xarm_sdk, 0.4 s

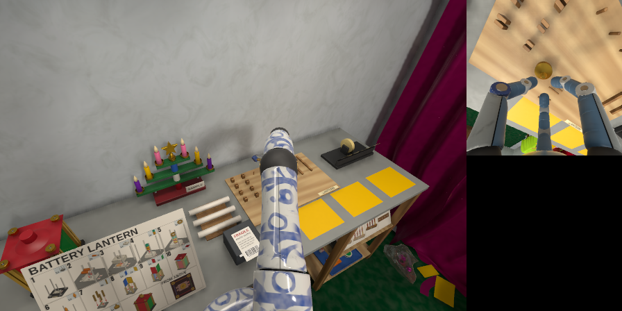R 573 -364 94, -1 0 -100, 21 -98 0, 26, tips 0 -21 146, 18 11 147, -18 11 146. Base. Camera 16 113 857, 68 -34 -65, -45 -89 0
arm.set_servo_cartesian([573.5, -364.3, 93.7, 180.0, 0.4, 12.1])
arm.set_gripper_position(158)
arm.move_thumb(0.0, -21.4, 146.4)
arm.move_index(18.2, 10.7, 146.7)
arm.move_middle(-18.2, 10.5, 146.5)
base.move(0.0, 0.0, 0.0)

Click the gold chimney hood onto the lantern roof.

arm.set_servo_cartesian([573.3, -362.9, 65.3, 180.1, -0.3, 11.6])
arm.set_gripper_position(160)
arm.move_thumb(0.0, -21.5, 146.4)
arm.move_index(18.9, 10.2, 146.3)
arm.move_middle(-18.5, 10.6, 146.6)
base.move(0.0, -0.1, 0.0)
